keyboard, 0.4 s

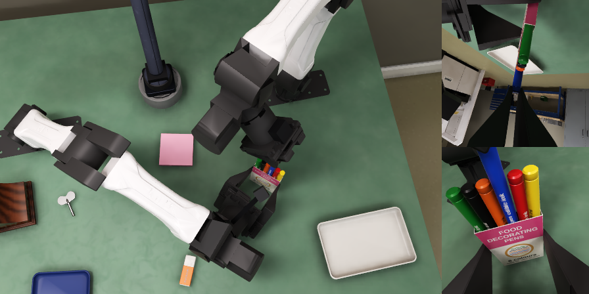R 97 874 213, 52 48 70, 80 2 -60, 63. L 105 769 221, 56 71 -44, 57 6 82, 9. Camera 940, 1 95 31, 100 -1 0

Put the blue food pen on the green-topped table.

R> x1 L> r48 w1 e16 l1 x3
